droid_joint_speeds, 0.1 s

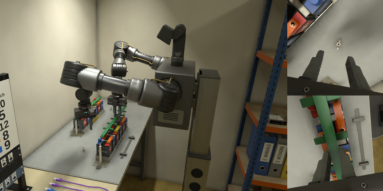R joints 106 8 -107 124 -69 5 114, 388 -66 169, 0 -1 -100, -100 -1 0, 18. L joints 103 14 -113 101 -69 9 121, 509 115 151, 0 0 -100, 81 58 0, 44. Torso joints 775. Base. Camera -12 1121 749, 19 -92 -33, -98 -21 5

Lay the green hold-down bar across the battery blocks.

[-0.08, -0.12, -0.02, -0.13, 0.00, -0.05, -0.01, 0.90, 0.00, -0.01, 0.00, -0.01, 0.00, 0.00, 0.00, 0.60, 0.000, 0.000, 0.000, 0.00]
